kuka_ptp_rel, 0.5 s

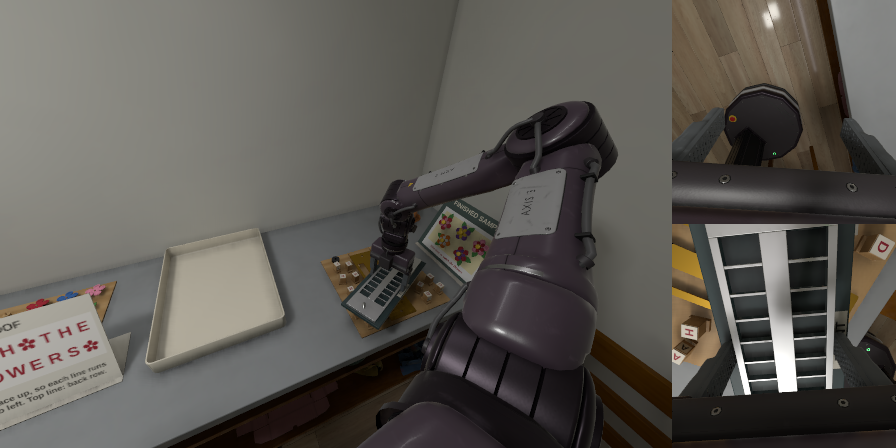R joints -9 116 -29 100 -47 19 10, 342 -563 101, 0 0 -100, -100 -5 0, 90. L joints 153 41 -147 113 -67 37 -172, 446 263 293, -1 0 -100, 67 -75 -1, 110. Torso joints 739. Base. Camera 116 -73 667, 54 -61 -58, -75 -66 0

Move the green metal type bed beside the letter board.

R: PTP_REL {A1 -0.20, A2 -0.10, A3 0.14, A4 -0.21, A5 -0.02, A6 0.06, A7 -0.09}
R: GRIP(79.5)
L: PTP_REL {A1 -0.09, A2 -0.13, A3 0.09, A4 -0.05, A5 0.02, A6 0.04, A7 0.09}
SET_base({forward -0.3, left 0.3, turn_left 0.00})
